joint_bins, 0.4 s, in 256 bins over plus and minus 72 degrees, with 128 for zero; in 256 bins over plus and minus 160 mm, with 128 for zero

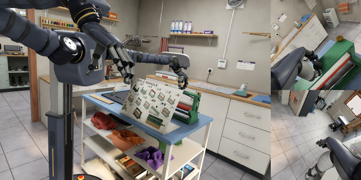R joints 41 119 -26 120 108 -58 17, 392 -444 416, 0 0 -100, 100 0 0, 96, tips 15 -12 123, 21 106 124, 4 106 125, -13 107 122, -28 104 102. L joints 77 64 -76 91 48 -80 73, 603 459 236, 1 1 -100, -72 -70 -2, 26, tips 16 -26 124, 25 -67 126, 5 -66 125, -10 -40 60, -21 -40 54. Torso joints 813. Base. Camera 579 -872 499, -24 94 -24, 96 27 10

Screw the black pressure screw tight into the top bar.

128 128 128 128 128 128 128 255 128 128 128 128 128 128 128 128 128 128 128 128 128 128 128 125 137 131 127 146 156 82 30 125 139 135 129 122 131 129 122 131 128 128 127 127 127 126 128 128 128 128
